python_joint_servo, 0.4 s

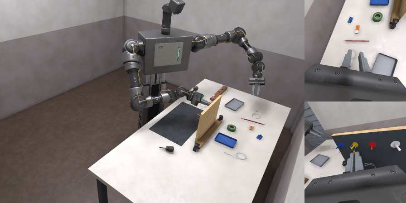R joints 41 7 -86 108 16 -45 -143, 448 194 182, 56 79 -26, 82 -58 0, 3. L joints 40 101 -70 95 -23 24 41, 411 635 178, 56 -30 -77, -74 -60 -30, 22. Torso joints 788. Base. Camera 1539 -681 1031, -78 32 -54, 35 94 6
right.servo_j([0.713, 0.122, -1.505, 1.889, 0.282, -0.788, -2.495])
right.gripper.move(0.003)
left.servo_j([0.697, 1.766, -1.224, 1.663, -0.402, 0.417, 0.712])
left.gripper.move(0.022)
torso.move(0.788)
base.move(0.000, 0.000, 0.000)

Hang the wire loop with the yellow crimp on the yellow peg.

right.servo_j([0.716, 0.112, -1.503, 1.852, 0.270, -0.763, -2.481])
right.gripper.move(0.022)
left.servo_j([0.697, 1.767, -1.227, 1.662, -0.399, 0.419, 0.711])
